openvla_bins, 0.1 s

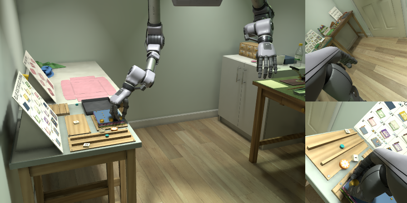R -157 75 1436, 0 94 33, -81 20 -55, 12, tips 15 33 125, 22 59 125, 5 60 124, -12 43 55, -28 40 51. L 500 -135 1365, 0 94 33, 17 -33 93, 96, tips 15 12 123, 26 -105 124, 5 -106 125, -16 -106 122, -40 -102 103. Base. Camera 595, 0 -94 -33

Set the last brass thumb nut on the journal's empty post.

128 128 128 128 169 143 0 128 128 128 128 128 128 128 128 128 128 128 128 128 128 128 128 128 128 128 128 128 255 128 128 128 128 128 128 128 128 128 128 128 128 128 128 128 128 128 128
